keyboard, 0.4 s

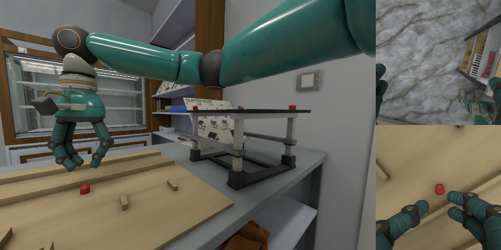R -224 106 278, -2 100 1, -100 -2 -6, 23, tips 0 -21 146, 12 19 147, -12 19 146. L -614 -167 -143, -19 97 18, 70 0 71, 126, tips 0 75 145, 12 -74 147, -12 -74 147. Base. Head -46 6. Camera 187, 0 10 100, 100 0 0

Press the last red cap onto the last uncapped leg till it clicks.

R> a2 f5 s2
